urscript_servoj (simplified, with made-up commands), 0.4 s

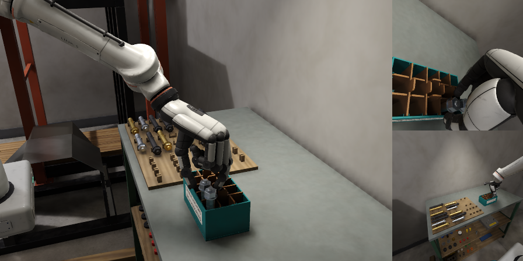R joints 28 9 111 -44 28 24, 572 -336 122, -9 -21 -97, 82 -57 5, 21, tips 21 36 176, 22 96 178, 9 62 102, -14 57 92, -31 56 82. Torso joints 497. Base. Camera 284 -982 553, 35 85 -40, 92 -39 -3
servoj([0.4949, 0.1615, 1.9431, -0.7698, 0.4949, 0.4255])
rq_move(215)
set_thumb([0.021, 0.036, 0.176])
set_index([0.022, 0.096, 0.178])
set_middle([0.009, 0.062, 0.102])
set_ring([-0.014, 0.057, 0.092])
set_little([-0.031, 0.056, 0.082])
set_torso([0.497])
set_base([0.000, 0.000, 0.0000])

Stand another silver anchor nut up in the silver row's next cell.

servoj([0.4937, 0.1415, 1.9218, -0.7315, 0.5350, 0.3616])
rq_move(214)
set_thumb([0.021, 0.037, 0.176])
set_index([0.021, 0.097, 0.178])
set_middle([0.009, 0.062, 0.106])
set_ring([-0.014, 0.057, 0.093])
set_little([-0.030, 0.056, 0.084])
